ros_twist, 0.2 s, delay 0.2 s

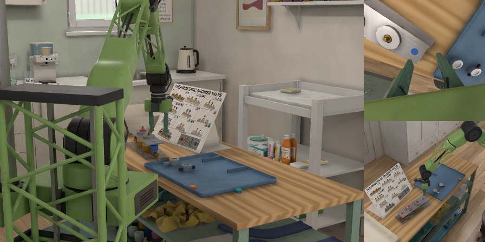R 936 190 120, 1 0 -100, -1 -100 0, 54. Base. Camera -1147 -697 628, 92 34 -20, 35 -94 0

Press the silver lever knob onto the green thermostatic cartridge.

twist: {linear: {x: -0.159, y: -0.172, z: -0.068}, angular: {x: -0.01, y: 0.02, z: -1.05}}
gripper: {position: 0.054}
cmd_vel: {linear: {x: 0.000, y: 0.000}, angular: {z: 0.00}}
